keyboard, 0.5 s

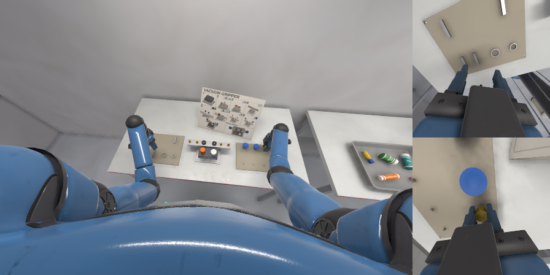R 411 859 429, 0 100 0, 10 0 100, 26. L -337 751 397, 0 100 0, 81 0 -58, 59. Base. Head 6 59. Camera 894, 0 86 51, 100 0 0

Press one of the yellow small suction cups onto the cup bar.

R> a4 r42 x26
